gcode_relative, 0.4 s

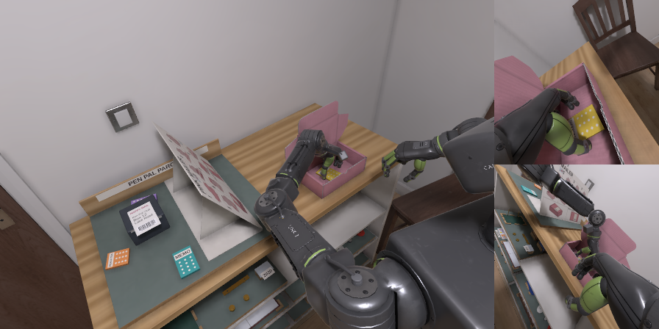R 384 -173 129, 14 13 -98, 69 69 19, 40, tips 15 19 124, 24 74 125, 7 74 126, -10 40 66, -22 39 60. L 583 -74 24, 0 0 -100, -44 90 0, 71, tips 15 -4 124, 24 -90 126, 7 -90 126, -10 -41 62, -22 -39 57. Base. Camera -105 391 785, 74 -17 -66, -32 -94 -12

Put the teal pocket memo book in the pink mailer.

T1 G91 G1 X0.0 Y0.0 Z0.0 A0.0 B0.0 C0.0 S40.1
T2 G91 G1 X-4.9 Y3.8 Z49.4 A-0.1 B-0.3 C-1.0 S81.3
T2 M100 (thumb) -0.1 5.1 0.0
T2 M100 (index) 0.0 -4.8 0.0
T2 M100 (middle) 0.1 -5.5 0.1
T2 M100 (ring) 0.0 0.0 1.7
